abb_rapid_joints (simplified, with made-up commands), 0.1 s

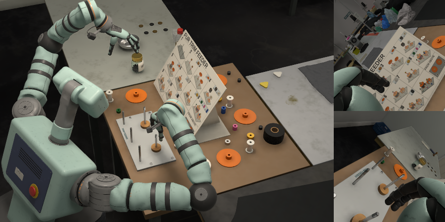R joints 96 76 -33 124 134 -91 33, 482 -121 138, 0 0 -100, 35 94 0, 54, tips 12 6 104, 18 72 106, 4 73 105. L joints 129 69 -41 97 140 -120 70, 539 134 327, 5 -4 -100, -80 59 -6, 81, tips 13 10 103, 18 -89 104, 3 -89 105. Torso joints 42. Base. Camera -339 -1096 1428, 49 55 -68, 75 -66 0
T_ROB_R: MoveAbsJ [95.7,75.6,-33.3,123.8,133.7,-91.4,32.9], v10, fine, tool0;
T_ROB_R: g_MoveTo 54.1;
T_ROB_R: Set_thumb [12.4,5.9,104.5];
T_ROB_R: Set_index [17.7,72.4,105.6];
T_ROB_R: Set_middle [3.7,72.8,105.2];
T_ROB_L: MoveAbsJ [129.4,68.7,-41.2,96.6,139.5,-120.3,70.1], v10, fine, tool0;
T_ROB_L: g_MoveTo 80.6;
T_ROB_L: Set_thumb [12.8,10.3,103.3];
T_ROB_L: Set_index [17.8,-89.0,104.3];
T_ROB_L: Set_middle [3.5,-89.5,105.3];
Set_torso [42.4];
Set_base [0.0,0.0,0.0];

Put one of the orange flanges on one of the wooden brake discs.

T_ROB_R: MoveAbsJ [95.6,75.6,-33.3,123.7,133.8,-91.5,32.8], v30, fine, tool0;
T_ROB_R: g_MoveTo 54.0;
T_ROB_R: Set_thumb [12.5,5.6,104.5];
T_ROB_R: Set_index [17.7,72.4,105.5];
T_ROB_R: Set_middle [3.8,73.0,105.2];
T_ROB_L: MoveAbsJ [129.4,68.6,-41.2,96.5,139.4,-120.3,70.1], v200, fine, tool0;
Set_base [20.4,48.6,-5.8];
